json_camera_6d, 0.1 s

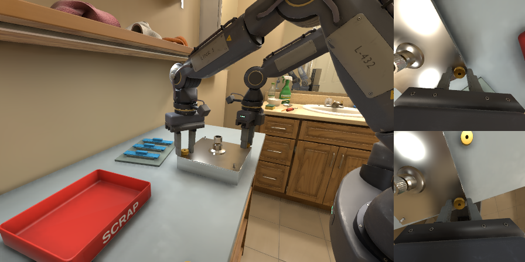R 176 43 647, -3 95 31, 65 -22 73, 34. L -38 60 576, -3 95 32, -85 14 -50, 34. Base. Camera 301, 3 -95 -31
{"right": {"position": [0.176, 0.043, 0.647], "rotation": [-0.758, -0.229, 0.611, 0.651, -0.216, 0.728], "gripper": 0.034}, "left": {"position": [-0.038, 0.060, 0.576], "rotation": [0.520, 0.286, -0.805, -0.853, 0.137, -0.503], "gripper": 0.034}, "base": [0.000, 0.000, 0.000]}

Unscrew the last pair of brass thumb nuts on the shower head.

{"right": {"position": [0.176, 0.044, 0.647], "rotation": [-0.339, -0.306, 0.890, 0.940, -0.076, 0.332], "gripper": 0.034}, "left": {"position": [-0.038, 0.060, 0.576], "rotation": [0.033, 0.321, -0.946, -0.999, -0.021, -0.042], "gripper": 0.034}, "base": [0.000, 0.000, 0.000]}
